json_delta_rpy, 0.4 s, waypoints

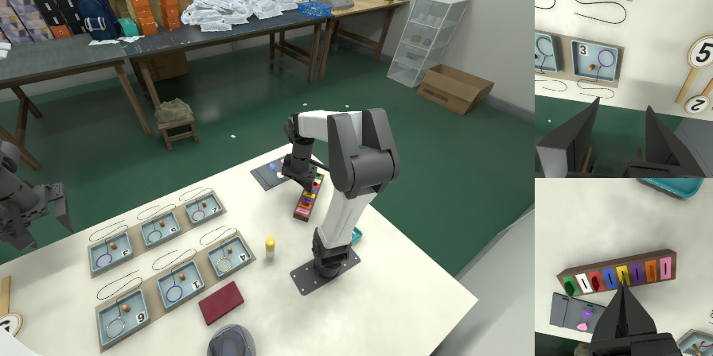R 277 -388 54, -1 1 -100, -63 78 1, 0. L 399 292 129, 6 0 -100, -5 100 0, 75. Camera -90 -37 644, 60 -32 -74, -47 -88 0

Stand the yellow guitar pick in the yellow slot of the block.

{"right": {"position": {"x": -0.6, "y": 0.0, "z": -9.9}, "grip": 0.00}, "left": {"position": {"x": 0.0, "y": -0.2, "z": 0.0}}}
